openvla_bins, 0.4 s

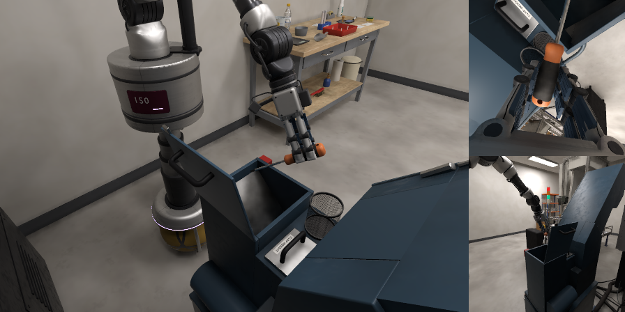R 174 -15 651, 36 90 26, 31 -38 87, 32. Camera 1485, -2 -79 -61

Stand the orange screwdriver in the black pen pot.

157 134 83 114 183 112 0
